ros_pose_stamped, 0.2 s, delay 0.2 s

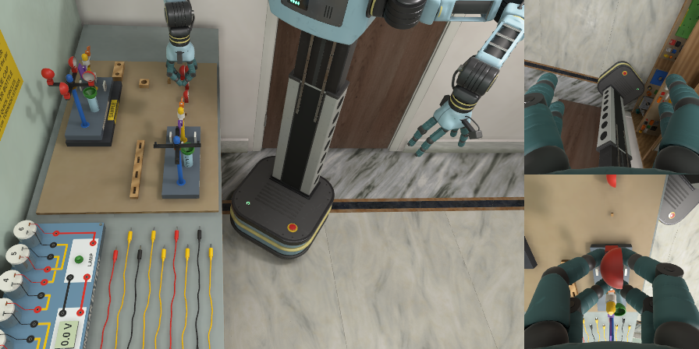R 334 -303 204, 6 4 -100, -58 82 0, 8, tips 18 -12 130, 19 13 131, -19 5 130, -19 -5 130. L 251 469 324, 0 0 -100, 77 -64 0, 112, tips 19 66 131, 19 -66 131, -19 -66 131, -19 66 131. Base. Camera 1180 408 1139, -56 -26 -79, -51 85 8
right_pose: {position: {x: 0.3344, y: -0.3025, z: 0.2036}, orientation: {x: -0.302, y: 0.953, z: 0.008, w: 0.033}}
right_gripper: {position: 0.0080}
right_thumb: {thumb_x: 0.0182, thumb_y: -0.0116, thumb_z: 0.1301}
right_index: {index_x: 0.0186, index_y: 0.0126, index_z: 0.1308}
right_middle: {middle_x: -0.0186, middle_y: 0.0054, middle_z: 0.1297}
right_ring: {ring_x: -0.0186, ring_y: -0.0050, ring_z: 0.1297}
left_pose: {position: {x: 0.2508, y: 0.4692, z: 0.3242}, orientation: {x: 0.907, y: 0.422, z: -0.001, w: 0.002}}
left_gripper: {position: 0.1117}
left_thumb: {thumb_x: 0.0186, thumb_y: 0.0661, thumb_z: 0.1310}
left_index: {index_x: 0.0186, index_y: -0.0661, index_z: 0.1310}
left_middle: {middle_x: -0.0186, middle_y: -0.0661, middle_z: 0.1310}
left_ring: {ring_x: -0.0186, ring_y: 0.0661, ring_z: 0.1310}
base: {forward: 0.0000, left: 0.0000, turn_left: 0.000}

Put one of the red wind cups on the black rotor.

right_pose: {position: {x: 0.4106, y: -0.2510, z: 0.2645}, orientation: {x: -0.303, y: 0.952, z: 0.011, w: 0.031}}
right_gripper: {position: 0.0000}
right_thumb: {thumb_x: 0.0183, thumb_y: 0.0019, thumb_z: 0.1238}
right_index: {index_x: 0.0186, index_y: -0.0095, index_z: 0.1191}
right_middle: {middle_x: -0.0186, middle_y: -0.0132, middle_z: 0.1187}
right_ring: {ring_x: -0.0186, ring_y: 0.0136, ring_z: 0.1187}
left_pose: {position: {x: 0.2510, y: 0.4692, z: 0.3243}, orientation: {x: 0.907, y: 0.422, z: -0.001, w: 0.002}}
